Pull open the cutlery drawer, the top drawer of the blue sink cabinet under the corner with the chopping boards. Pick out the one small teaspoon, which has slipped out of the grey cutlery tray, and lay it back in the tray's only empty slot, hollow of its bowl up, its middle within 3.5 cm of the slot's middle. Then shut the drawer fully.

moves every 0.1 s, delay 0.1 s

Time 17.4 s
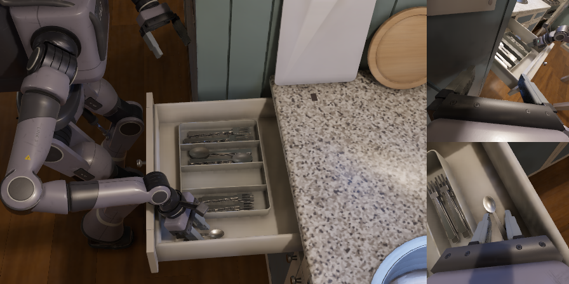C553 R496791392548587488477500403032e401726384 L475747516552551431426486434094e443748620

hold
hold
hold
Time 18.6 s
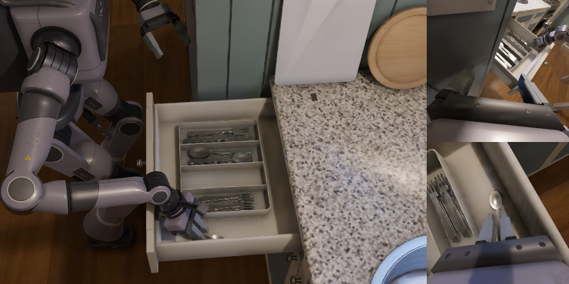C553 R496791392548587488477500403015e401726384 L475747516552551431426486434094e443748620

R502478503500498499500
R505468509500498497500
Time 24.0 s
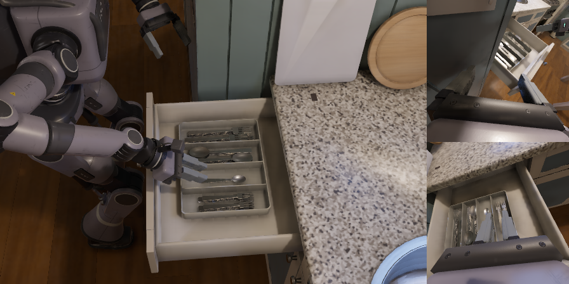C553 R493751412576564508502510400021e398672388 L475747516552551431426486434094e443748620

R451500481498500499500
R450508484497499498500
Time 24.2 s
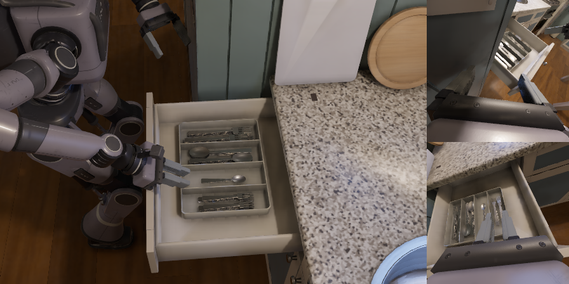C553 R483749408577564508502510401021e385670393 L475747516552551431426486434094e443748620

R451515488496497498500
R454523491495497498500
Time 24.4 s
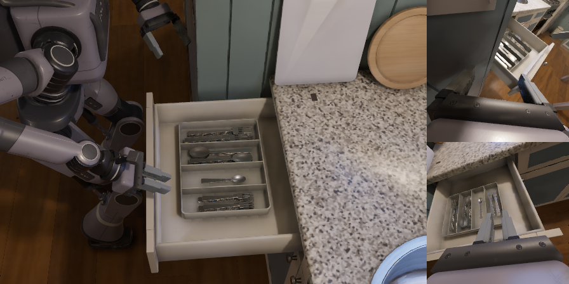C553 R469751403579561507504507400021e367674401 L475747516552551431426486434094e443748620

R459531494494497497500
R470539496495497498500e480528506
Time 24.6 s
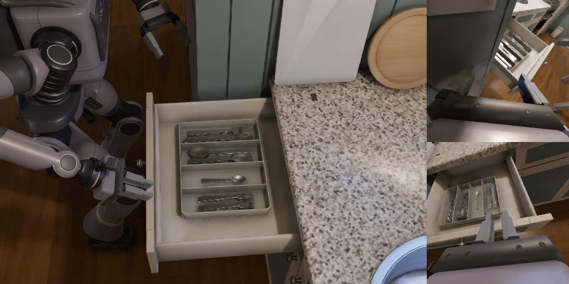C553 R460757402580559507506503400021e358680405 L475747516552551431426486434094e443748620

R485544498e495533493
R496541499499499501500e500534489
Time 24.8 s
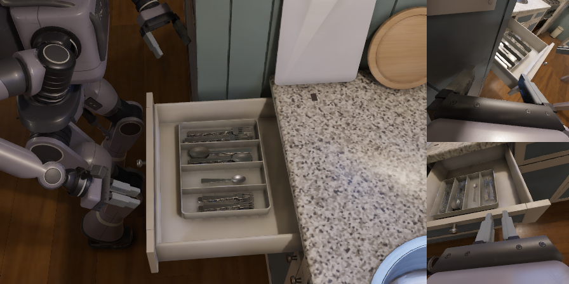C553 R454765401581558506508500400021e356687404 L475747516552551431426486434094e443748620

R501532500e502530491
R501519501e504518494
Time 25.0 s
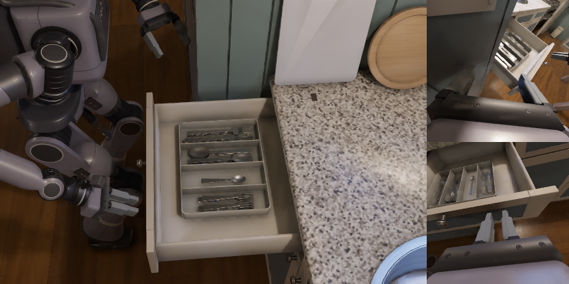C553 R454774401581558506508500400021e357695402 L475747516552551431426486434094e443748620

R501508500
hold
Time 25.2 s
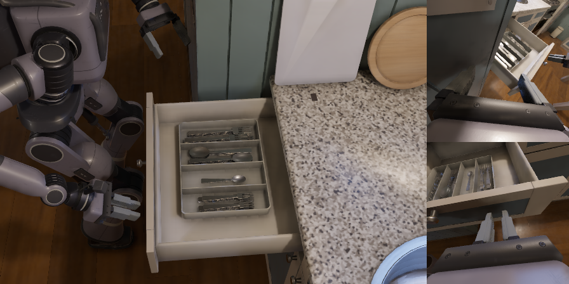C553 R455777401581558506508500400021e357696402 L475747516552551431426486434094e443748620

R500500500
hold
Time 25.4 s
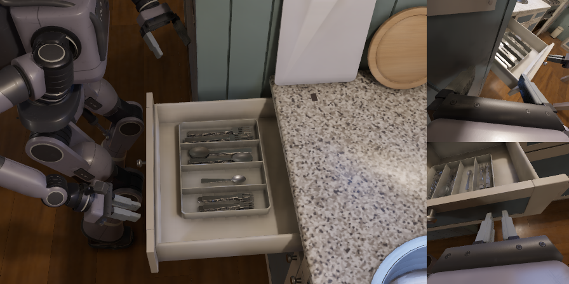C553 R455777401581558506508500400021e357696401 L475747516552551431426486434094e443748620

R503499500
R510499501
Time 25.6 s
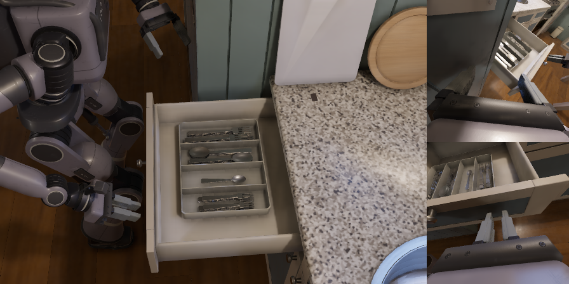C553 R455777401581558506508500400021e357696401 L475747516552551431426486434094e443748620

R518499501
R523498501500500502500
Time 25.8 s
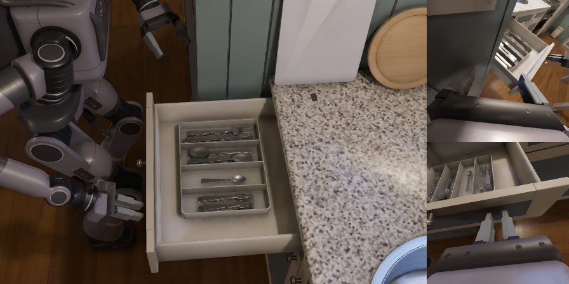C553 R459777402581558507508500400021e359699400 L475747516552551431426486434094e443748620

R529499502500500504500
R539499503500500504500e523523482
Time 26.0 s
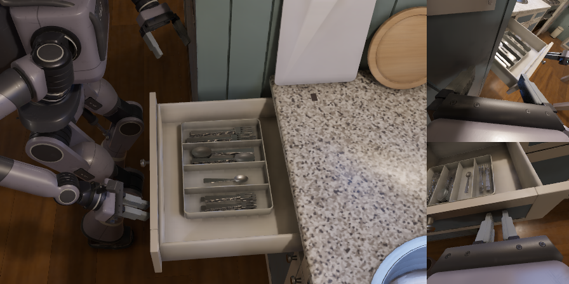C553 R464777402579561506508500400021e363701396 L475747516552551431426486434094e443748620

R546499504500500504500e530529480
R550499504500500503500e539526478
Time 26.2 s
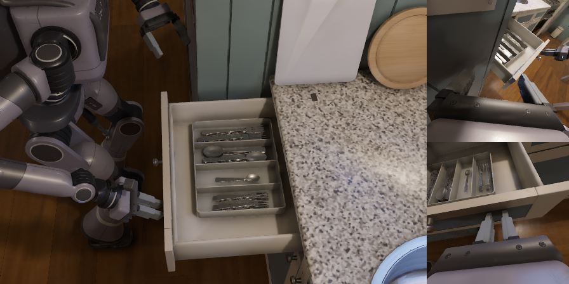C553 R472777403577563506508500400021e366704394 L475747516552551431426486434094e443748620

R552499504500500502500e548517477
R553499504500500502500
